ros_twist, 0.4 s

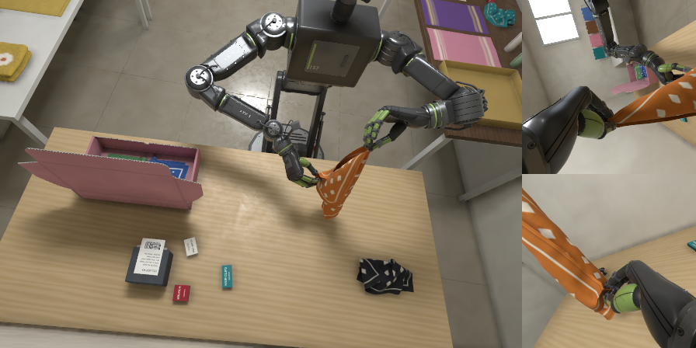R 505 -9 208, 11 91 -40, 99 -11 1, 0, tips 15 45 122, 21 55 125, 4 54 124, -13 52 121, -28 53 109. L 531 46 486, 67 -56 -48, 63 77 -2, 0, tips 12 -38 125, 20 -50 125, 4 -48 126, -13 -47 122, -28 -49 109. Base. Camera 932 -258 1082, -43 6 -90, -8 99 10

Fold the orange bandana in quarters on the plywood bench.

right_twist: {linear: {x: 0.001, y: -0.029, z: 0.024}, angular: {x: -0.07, y: 0.00, z: -0.33}}
right_gripper: {position: 0.000}
right_thumb: {thumb_x: 0.000, thumb_y: 0.000, thumb_z: 0.000}
right_index: {index_x: 0.000, index_y: 0.000, index_z: 0.000}
right_middle: {middle_x: 0.000, middle_y: 0.000, middle_z: 0.000}
right_ring: {ring_x: 0.000, ring_y: 0.000, ring_z: 0.000}
right_little: {little_x: 0.000, little_y: 0.000, little_z: 0.000}
left_twist: {linear: {x: -0.007, y: 0.017, z: -0.016}, angular: {x: 0.12, y: 0.11, z: 0.55}}
left_gripper: {position: 0.000}
left_thumb: {thumb_x: 0.000, thumb_y: 0.000, thumb_z: 0.000}
left_index: {index_x: 0.000, index_y: 0.000, index_z: 0.000}
left_middle: {middle_x: 0.000, middle_y: 0.000, middle_z: 0.000}
left_ring: {ring_x: 0.000, ring_y: 0.000, ring_z: 0.000}
left_little: {little_x: 0.000, little_y: 0.000, little_z: 0.000}
cmd_vel: {linear: {x: 0.000, y: 0.000}, angular: {z: 0.000}}
